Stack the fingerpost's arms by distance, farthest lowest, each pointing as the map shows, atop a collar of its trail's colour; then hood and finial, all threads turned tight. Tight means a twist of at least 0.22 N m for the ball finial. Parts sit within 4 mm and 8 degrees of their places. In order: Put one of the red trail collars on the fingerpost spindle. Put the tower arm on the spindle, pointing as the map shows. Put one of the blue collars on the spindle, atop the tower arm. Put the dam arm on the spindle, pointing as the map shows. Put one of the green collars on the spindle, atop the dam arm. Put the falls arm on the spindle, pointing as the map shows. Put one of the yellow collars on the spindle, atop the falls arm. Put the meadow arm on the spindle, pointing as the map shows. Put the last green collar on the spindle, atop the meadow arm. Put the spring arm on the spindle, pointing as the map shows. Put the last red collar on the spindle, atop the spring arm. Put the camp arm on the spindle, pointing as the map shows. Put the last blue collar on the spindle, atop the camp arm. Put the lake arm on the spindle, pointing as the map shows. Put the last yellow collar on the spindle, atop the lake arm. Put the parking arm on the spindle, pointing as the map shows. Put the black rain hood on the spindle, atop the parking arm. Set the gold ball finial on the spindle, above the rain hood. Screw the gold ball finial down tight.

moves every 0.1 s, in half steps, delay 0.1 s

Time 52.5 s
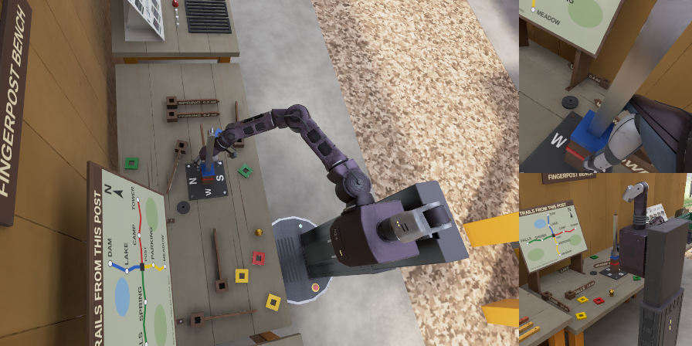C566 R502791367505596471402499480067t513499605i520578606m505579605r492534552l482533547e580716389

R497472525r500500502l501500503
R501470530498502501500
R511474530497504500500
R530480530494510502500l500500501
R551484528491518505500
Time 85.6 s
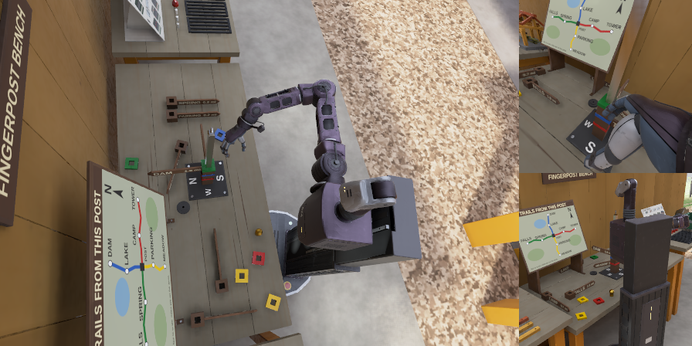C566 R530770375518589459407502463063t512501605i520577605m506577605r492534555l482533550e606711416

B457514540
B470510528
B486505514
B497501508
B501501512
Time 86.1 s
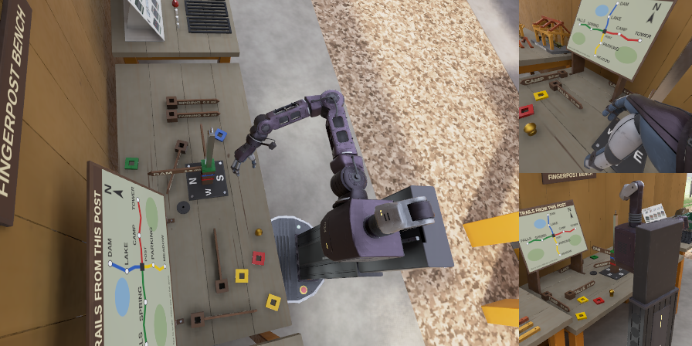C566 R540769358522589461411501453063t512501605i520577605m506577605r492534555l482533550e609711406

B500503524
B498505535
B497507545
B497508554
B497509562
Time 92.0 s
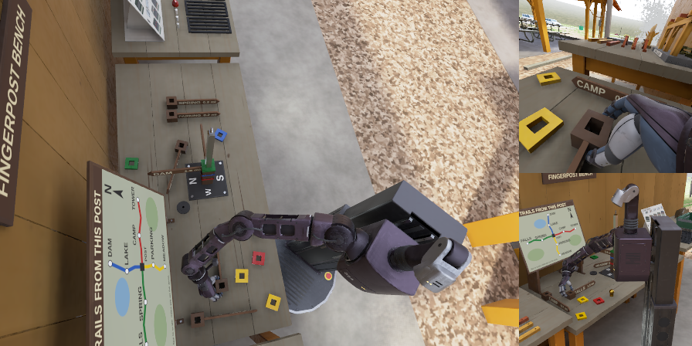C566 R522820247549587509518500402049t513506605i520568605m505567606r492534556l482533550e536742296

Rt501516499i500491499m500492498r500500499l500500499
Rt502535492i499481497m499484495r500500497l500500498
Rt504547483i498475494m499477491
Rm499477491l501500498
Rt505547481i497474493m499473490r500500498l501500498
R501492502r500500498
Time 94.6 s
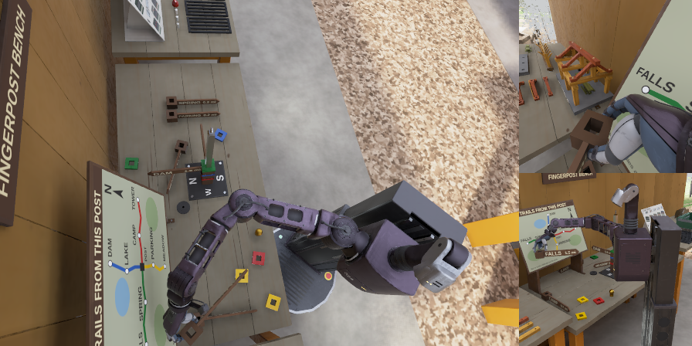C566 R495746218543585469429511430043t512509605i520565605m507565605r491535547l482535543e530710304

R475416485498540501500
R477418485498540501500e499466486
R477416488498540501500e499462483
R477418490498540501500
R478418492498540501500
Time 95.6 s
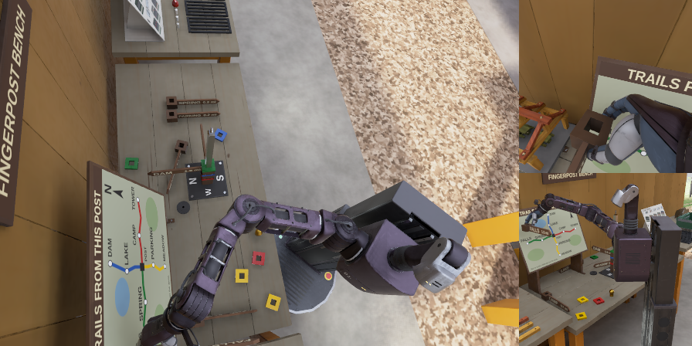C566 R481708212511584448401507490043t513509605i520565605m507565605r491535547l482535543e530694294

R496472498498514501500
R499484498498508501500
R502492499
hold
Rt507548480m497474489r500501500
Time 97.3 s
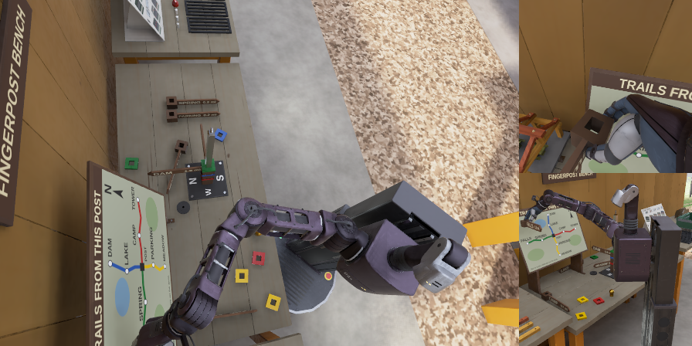C566 R480703212506584447400506499043t515509605i519566605m503565605r491536547l482535543e531691291

B497507470
R507494502500500500500 B495510458
R505496503t503548480 B494512447
B493514438
B493516432
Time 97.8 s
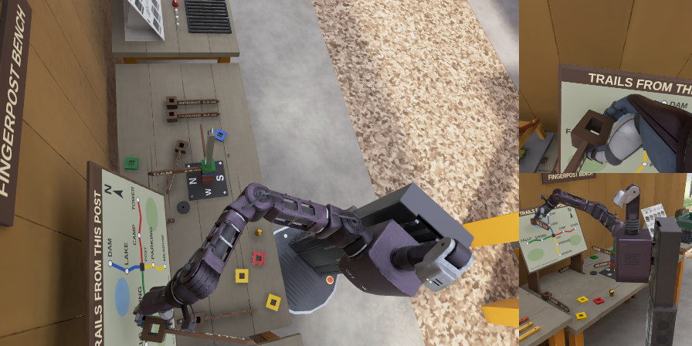C566 R477703232499585447401506511043t513509605i519566605m503565605r491536547l482535543e538691304

B492518426
B492519422
B492519421
B492518422
B492517425
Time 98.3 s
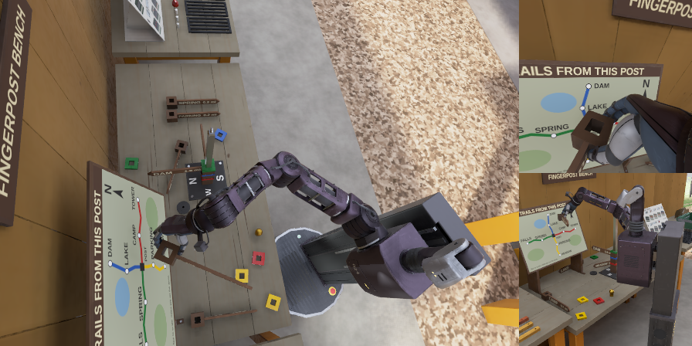C566 R481703272486584448407506535043t511509605i519565605m503565605r491536547l482535543e559691330

B493517429
B494515438
B494513446
Rt504548481 B495510456
B496507467
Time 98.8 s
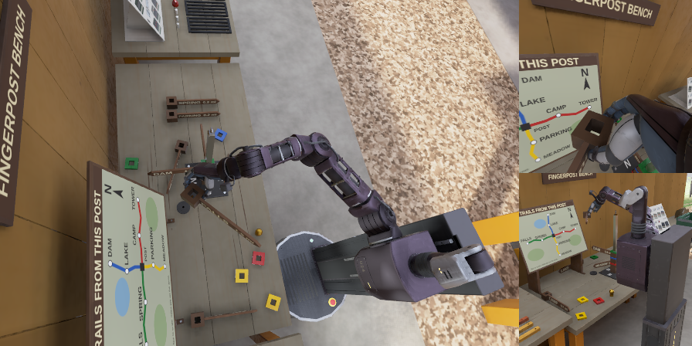C566 R496703314473584454420506559043t511509605i519565605m503565605r491536547l482535543e584691348

B498504480
hold
hold
hold
hold
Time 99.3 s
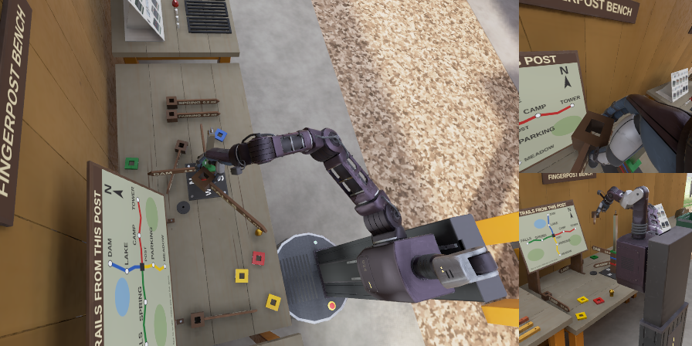C566 R501703324470584456424506564043t509509604i519565605m503565605r491536547l482535543e591691351

hold
R507490505500504500500
R507486512500508500500
R510476525503516500500e510480502
R515466537503522500500t507548481e517470505
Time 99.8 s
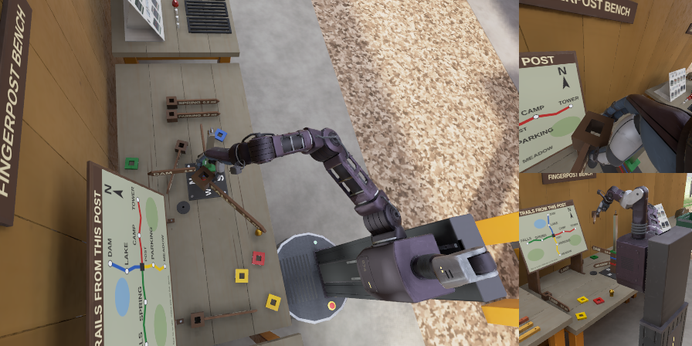C566 R501702325469585457425506566043t509509604i519565605m503565605r491536547l482535543e591691351

R520458550503530500500e521462504
R522458562503536500500e520462502
R520462569504538499500e519462498
R517470571503538497500e515466496
R515482575502538499500e513472497
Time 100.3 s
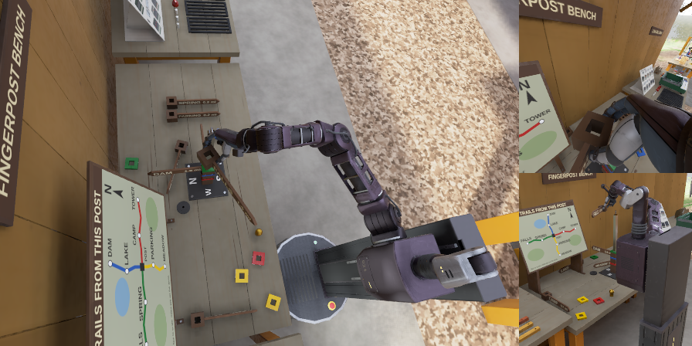C566 R504693340459586469446504584043t510509604i519565605m503565605r491536547l482535543e596682352

R513494577503538500500e512478498
R511504571503532500500e507490499
R508508561503526500500
R505508545502520499500
R504506530500516500500
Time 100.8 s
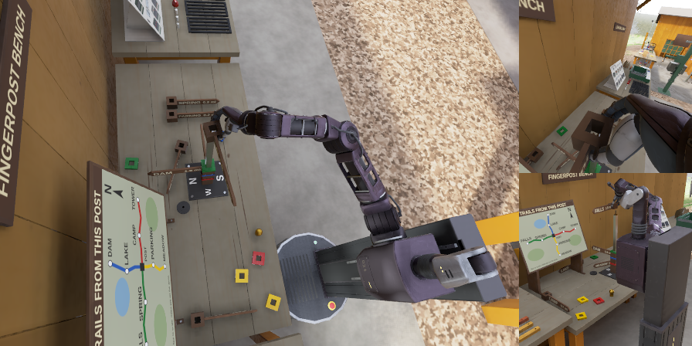C566 R507692359452586484473503596043t510509604i519565605m503565605r491536547l482535543e598677352

R504502517500510500500t508548481
R503500510
R504498505
hold
hold
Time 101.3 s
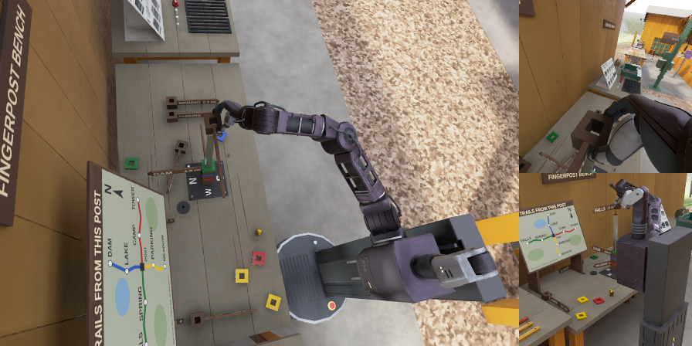C566 R507694365452587488481503598043t512509605i519565605m503565605r491536547l482535543e597678351

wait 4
R502496496
hold
hold
hold
R503510500505500506500
R503524500507500512500
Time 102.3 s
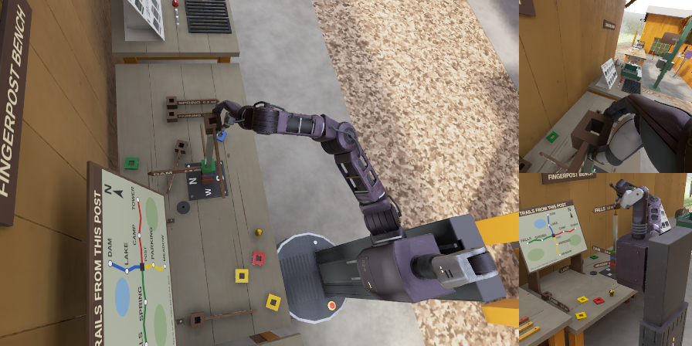C566 R506694365452587488480503598043t512509605i519565605m503565605r491536547l482535543e597678351

R503536500506500511500
R504538499
R503532497
R502522496
R503512497t505548481i498474492
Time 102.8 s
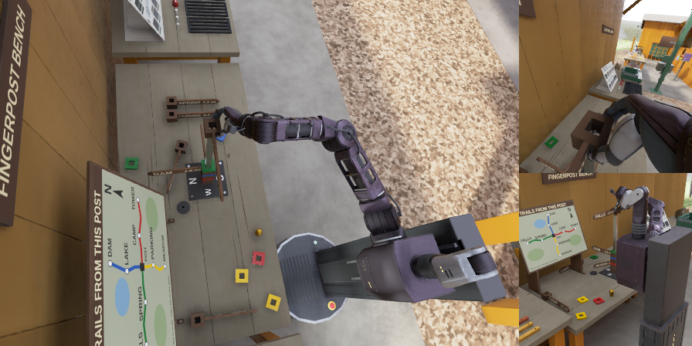C566 R506702365446584491480498598043t512509605i519565605m503565605r491536547l482535543e600683356

R504510499
R504516499
R503524497e505506506
R503538497e503510507
R503552497e506518511
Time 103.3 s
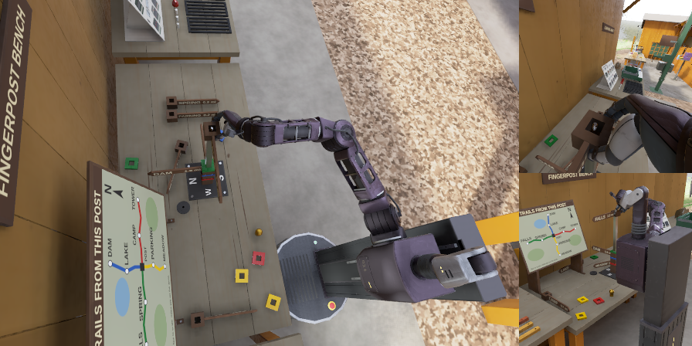C566 R506707365446584491480498598043t512509605i518565605m503565605r491536547l482535543e601685358

R503572497e503530513
R503586497e503534513
R503596497e500542513
R503600497t504548481m502475490e499546511
R503602497e498552510
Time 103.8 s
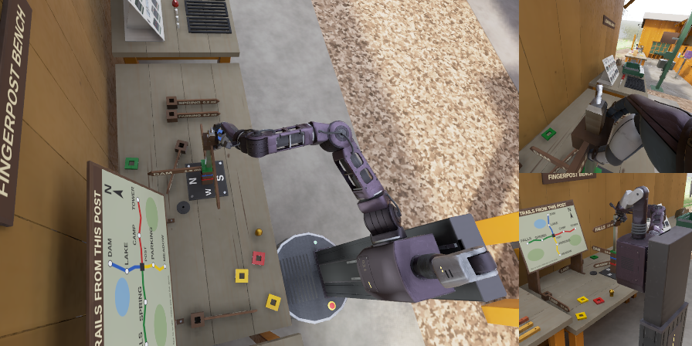C566 R506724365446584491480498598043t512509605i518565605m503565605r491536547l482535543e601692360

R503600497e497546505
R503600497
R503598497
R503592497
R503580497
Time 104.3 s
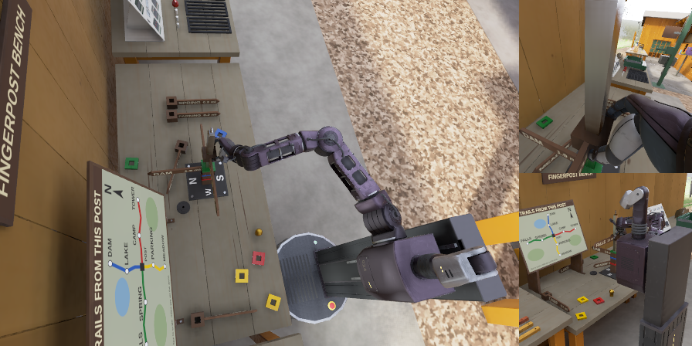C566 R506751365446584491481498598043t511509605i519565605m506565605r491536547l482535543e599703361

R503566497
R503552497
R503536497
R503526497t503538489i499480495m499480494
R502514496t500514499i500493499m500493499
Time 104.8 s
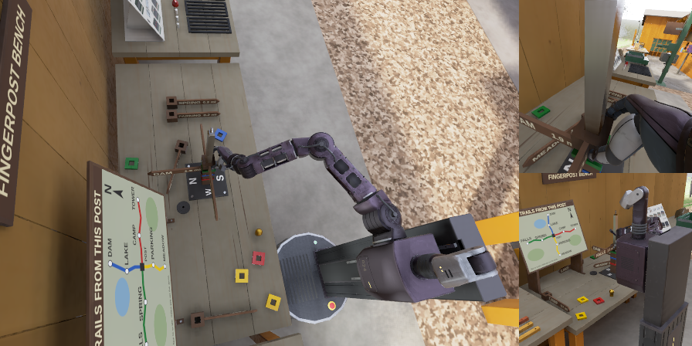C566 R506770365446584491481498598043t511509605i519565605m506565605r491536547l482535543e596709359

R500508497t500499500i500501500m500501500
Rt500497500i499503500m500503500
Rt500496499i499505500m500505499
Rt501487498i500515499m500514499r500498502l500500502
Rt501491499r500499502l500499503
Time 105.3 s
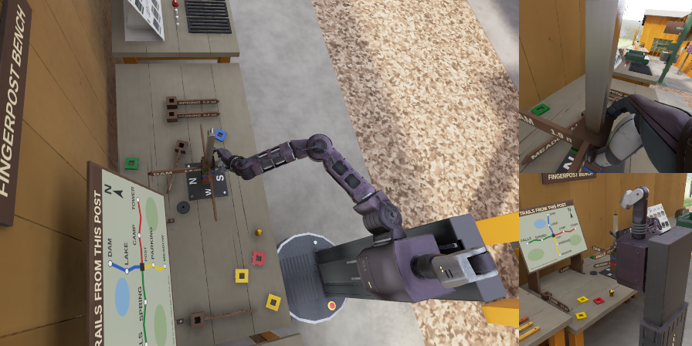C566 R506773365447584491481498598050t511506605i518569605m506569606r491536547l482535543e595710358

Rt501496500i501507500m499506500r500498505l501498505
Rt500502501i501498500r500500504l500499503
Rt500503500r500500503l500500503
Rt500503500r500500502l500500502
Rm500499500
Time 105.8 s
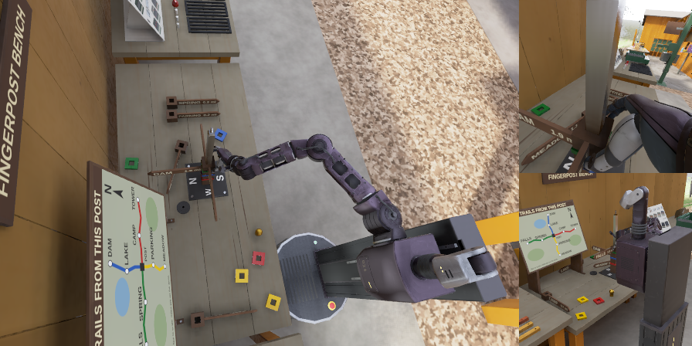C566 R506773365447584491480498598065t512500604i520577605m505578605r491535553l481534548e595710358

Rr500500502
R502498499l501500501
hold
Rr500499501
R506494501t500498500i500502500m500501500
R514488501
R525476503
R539466504
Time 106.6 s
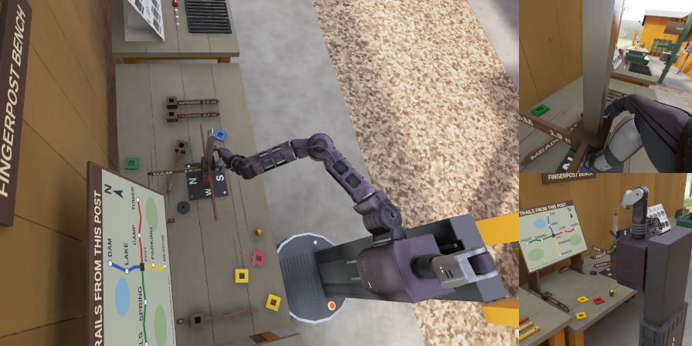C566 R507772366447584491480498598065t512501604i520578605m505578605r491534555l482533550e596710359

R544462503500498500500
R540466501
R533474486500492497500
R529484466502484496500
R530492445501476494500
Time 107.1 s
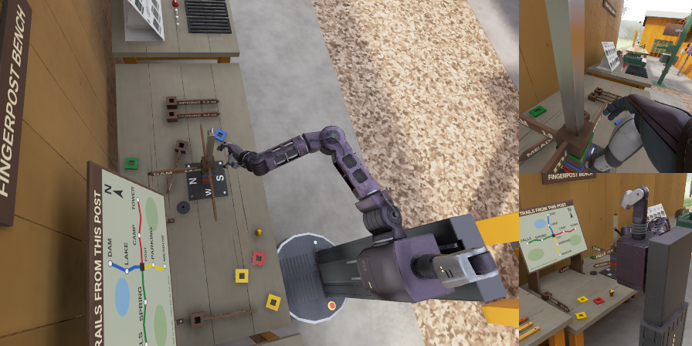C566 R516764366447584490478498598066t512500604i520579605m505578605r491534555l482533550e607708366

R530496426501470492500
R529500415502466490500
R528504408504462489500
R527506406505460491500
R524506409505462491500
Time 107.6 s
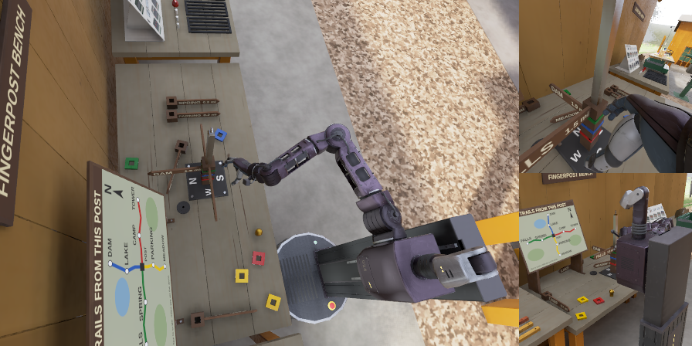C566 R524764347458588479453498588066t512500604i520579605m505578605r491534555l482533550e611709368

R522508407505462491500e487490490
R525510410505462491500
R526512412505460493500
R527516416505460493500
R524516419503460495500
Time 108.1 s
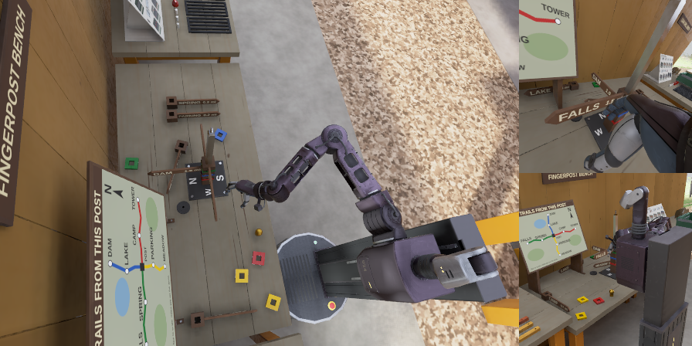C566 R531766324473592472426499567066t512500604i520579605m505578605r491534555l482533550e607708366

R527518422505462496500
R528520423505462496500
R528522426505460496500e475498482
R527524429503460497500e474498480
R529526430502460499500e475500482
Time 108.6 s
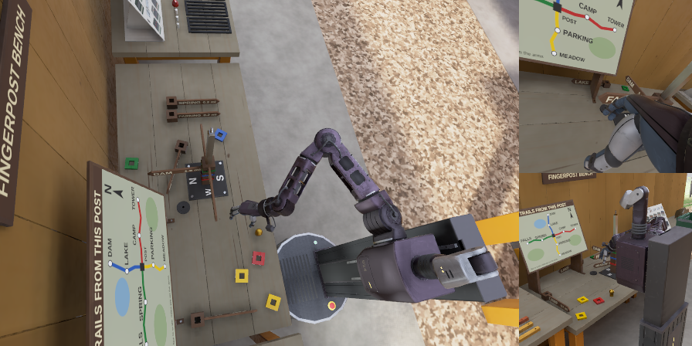C566 R538772304487594469407499537066t512500604i520579605m505578605r491534555l482533550e601708362

R528528433502460499500
R530528435503462497500
R531530436503460497500
R531530436502460499500
R529530438500460500500
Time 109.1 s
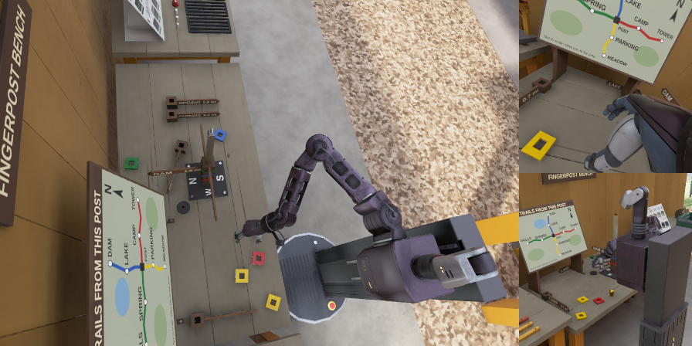C566 R546779287500595469400500503066t512500604i520579605m505578605r491534555l482533550e594709357

R531530436500462500500e475522476
R530532439502462499500
R533534439502460499500
R532532441500460500500
R533532439500460500500
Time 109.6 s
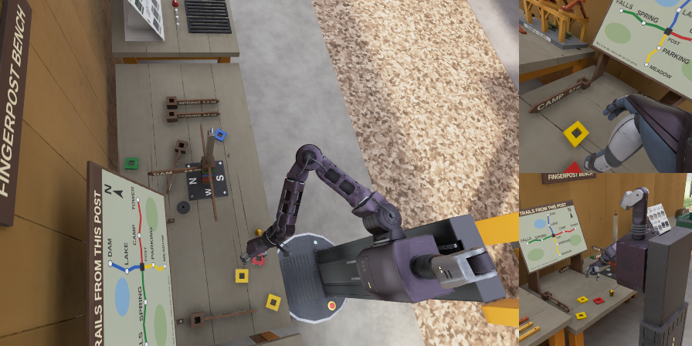C566 R554787272511595472405501468066t512500604i520579605m505578605r491534555l482533550e586714349

R533534439501462502500
R533536439501460502500
R533536442500462500500e469512446
R535534441500462500500e469510443
R536534440498460501500e471512439
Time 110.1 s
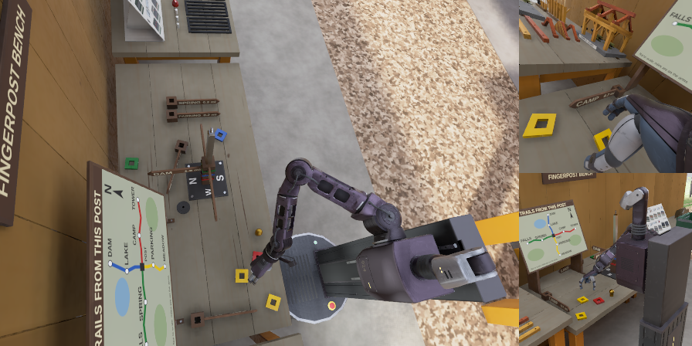C566 R563797257519596478422501437066t512500604i520579605m505578605r491534555l482533550e578718337

R535536441498460501500
R534534444500462500500
R534536444500462500500
R531532449500466500500
R527526455498470501500
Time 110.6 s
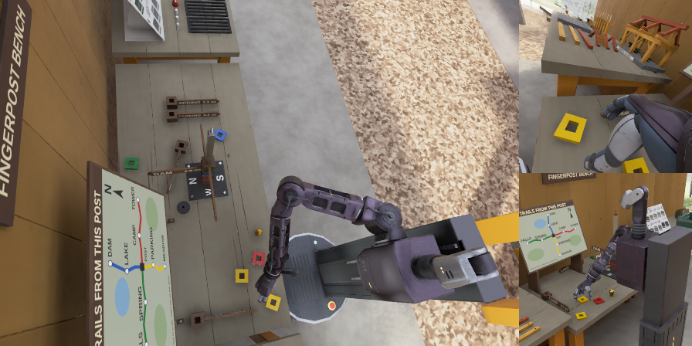C566 R572806242525596486449501414066t512500604i520579605m505578605r491534555l482533550e571721320

R522520464498476501500
R517516473500482500500
R510510481500488500500
R507506487501492502500
hold
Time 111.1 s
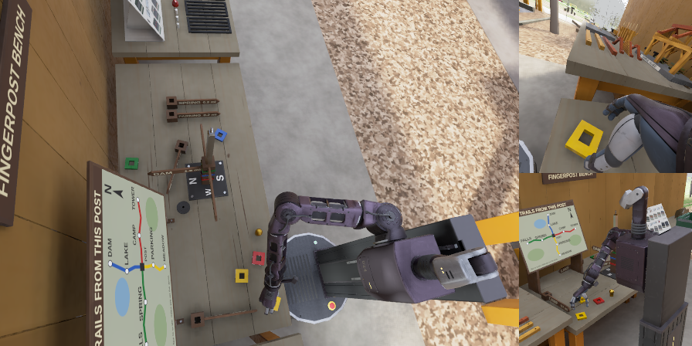C566 R577811234528596490467500406066t512500604i520579605m505578605r491534555l482533550e569722307

hold
hold
R503510497
R503524497
R503536497
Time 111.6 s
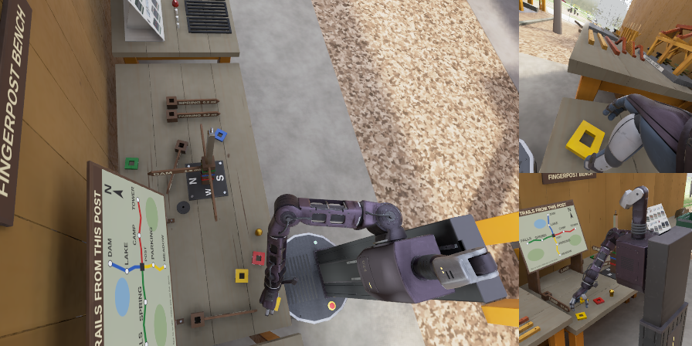C566 R578813233527596491469500405066t512500604i520579605m505578605r491534555l482533550e569723306

R503538497500498500500t500507500i500494500m500495500
R503536497
R502530499t500507500i500494500m500495500
R502520499t500506500i500494500m500495500
R502512499t500506500i500494500m500495500
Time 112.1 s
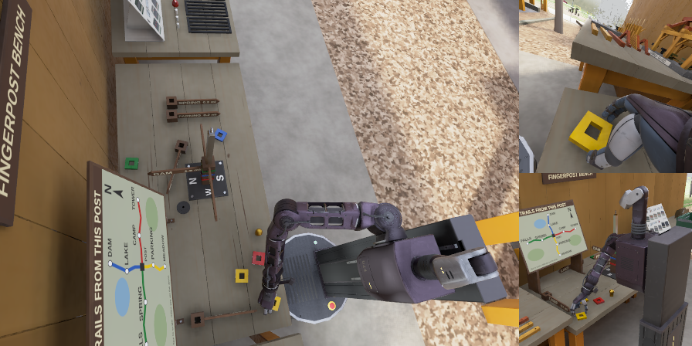C566 R578822233528596491470500405054t512507604i520573605m505573605r491534555l482533550e571731304

Rt500501500i500499500m500495500
Rt500505500i500498500m500498499
Rt501514499i499494500m500495499r500500498l500500499
Rt501523497i499489499m500491498l500500498
Rt501525496i499488499m500490498r500500497
Ri499487499m499488498l501500498
Rr500500498l501500498
Rr500500498
Rt501524496r500500498l500500498
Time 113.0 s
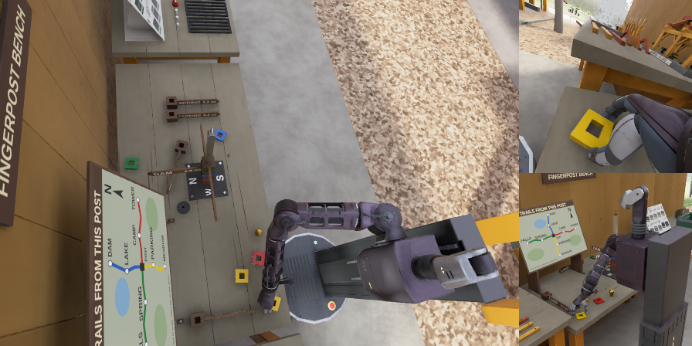C566 R578823233528596491470500405049t513509604i520570605m505570605r492533552l483533547e571732304

R502496499
R503486500r500500498l500500498
R502472499
R502460499
R503450497499500498500r500501498l500501499
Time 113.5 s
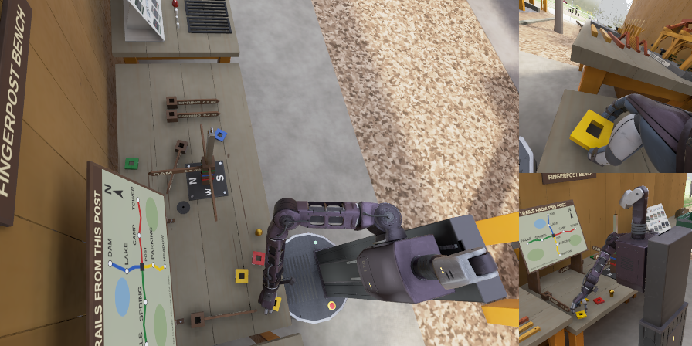C566 R578819233527596491470500405049t512509604i520570605m505570605r492533549l482533544e571730304

R503442495496498498500
R504428492494496499500
R504412489492496499500
R506400488492496499500
R507392487489494499500
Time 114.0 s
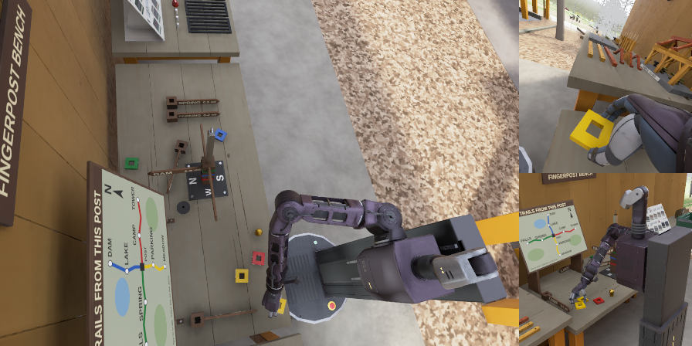C566 R578801231528595487471496404049t512509604i520570605m505570605r492534548l482534544e568717307

R507388487489492499500
R506388485487492497500
R506392485490494498500
R506390485490494498500
R507390487490492498500
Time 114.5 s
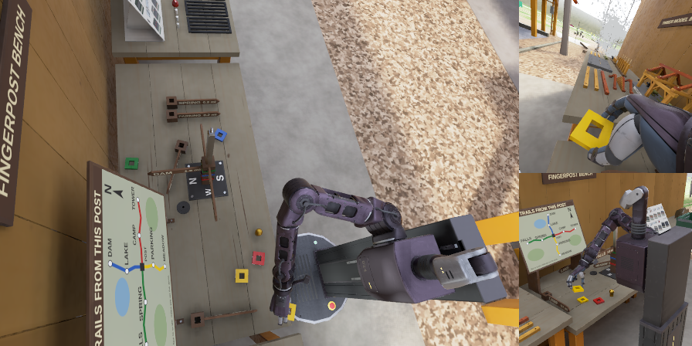C566 R579772228530593480477487404049t512509604i520570605m505570605r492534548l482534544e570694309

R506388485490492498500
R503390487490494498500e538414500
R503390487493494498500e543418499
R502388490493492498500e550416495
R500390490496492498500e554420490
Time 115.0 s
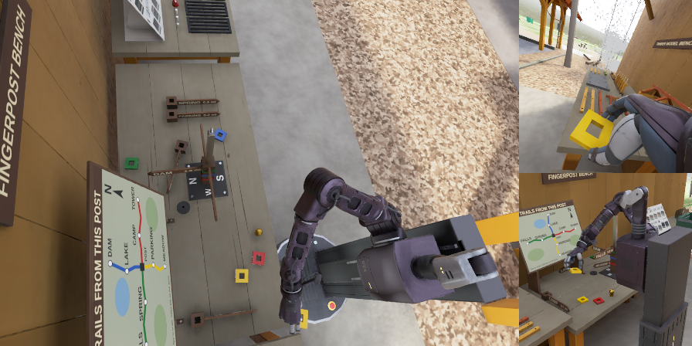C566 R580743225533591475483480404049t512509604i520570605m505570605r492534548l482534544e579671309

R498394491497494500500e550436498
R497400493499494498500e542454507
R496412495500496497500e532470510
R495426497502496499500e523478507
R497446497e515486506
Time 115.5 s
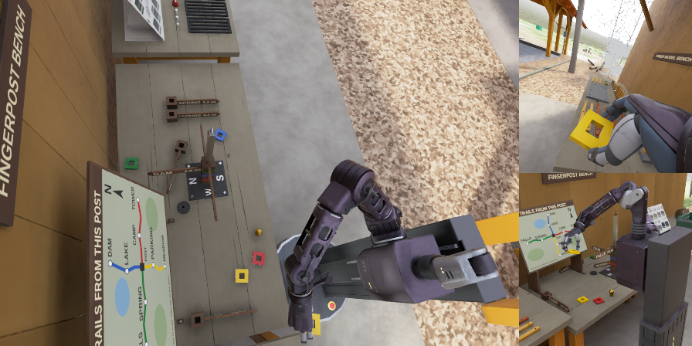C566 R579720224536590475487478403049t512509604i520570605m505570605r492534548l482534544e591655309

R497464497501498502500e508492504
R500480497e504498502
hold
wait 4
R502502496
hold
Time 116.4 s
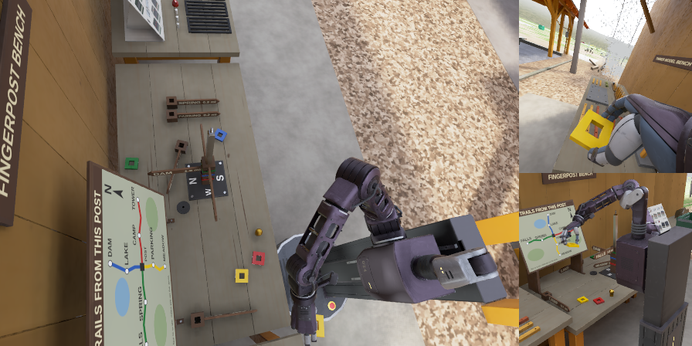C566 R578711224536590476489479403049t512509604i520570605m505570605r492534548l482534544e593653310

hold
Rm500490499r500501499l500501499
hold
hold
B500499500
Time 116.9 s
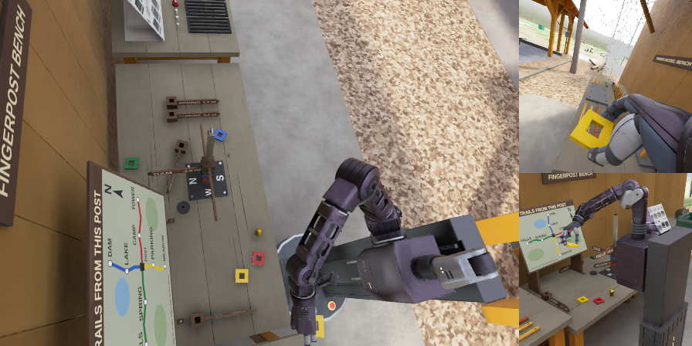C566 R578712224536590476489479403049t512509604i520570605m505571605r492535547l482535543e593653310

B501494502
B502488504
B503481506
B504475507
B506469509
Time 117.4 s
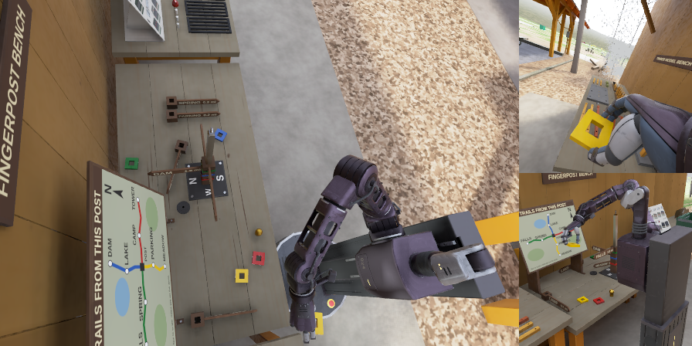C566 R577712226536590477490479403049t512509604i520570605m505571605r492535547l482535543e591653313

B507463511
B508458513
B508454514
B509449516
B510444517
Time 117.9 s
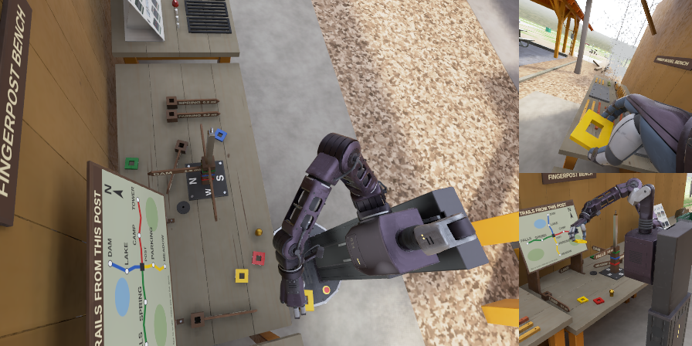C566 R572712240537590478493479402049t512509604i520570605m505571605r492535547l482535543e581653329

B511441518
R500500500 B512437519
B512436520
R502500496502500499500 B513433521
B513433521
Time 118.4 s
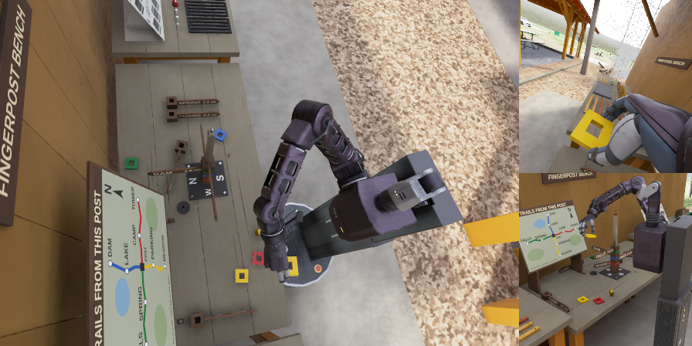C566 R561711262538590480499479402049t512509604i520570605m505571605r492535547l482535543e564653352

R502500499 B513432520
B513431521
B513432521
B513432521
B512434520
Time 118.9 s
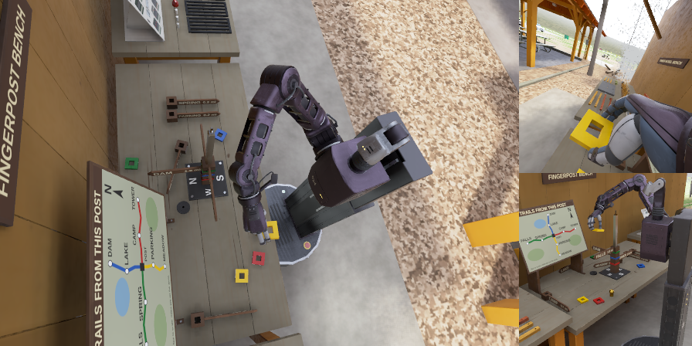C566 R546712290540590484508479402049t512509604i520570605m505571605r492535547l482535543e543653377

B511438519
B511440518
B511444517
B510447516
B509451515
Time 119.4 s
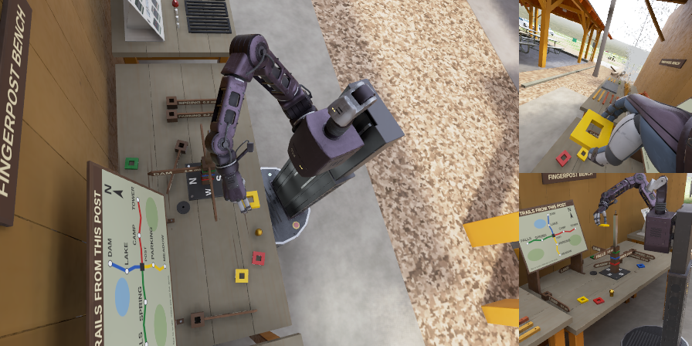C566 R531712312541590487514479403049t512509604i520570605m505571605r492535547l482535543e522653399

B508456513
B507462512
B505468510
B504473508
B504479506
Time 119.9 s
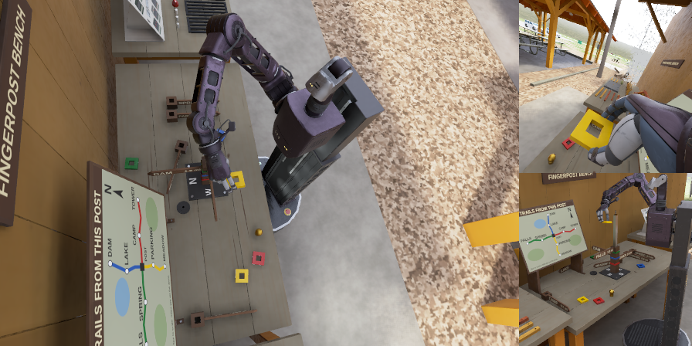C566 R520712325542590489519479404049t512509604i520570605m505571605r492535547l482535543e507653412

B503486504
B501492503
hold
hold
hold
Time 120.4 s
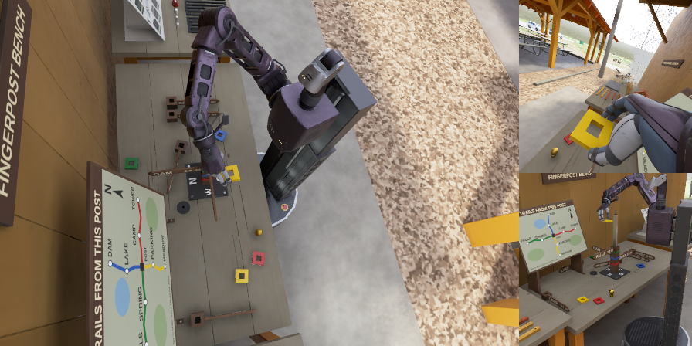C566 R516712330542590490520479404049t512509604i520570605m505571605r492535547l482535543e502653416

hold
hold
R499492506501500502500
R496482511505500503500e507492512
R488466523508502507500e512488524
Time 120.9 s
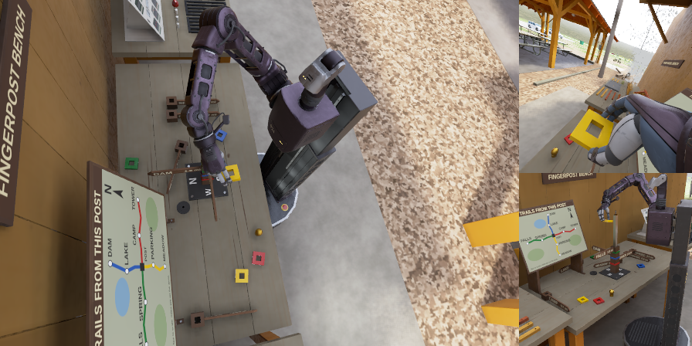C566 R516711331542590490521480404049t512509604i520570605m505571605r492535547l482535543e503653417

R481454536512502508500e516484536
R472444554514502511500t503524496m500489498r499501500e516486549
R467442568517502512500e511492558
R462450577516502510500e502506566
R463464581513502510500e491518569
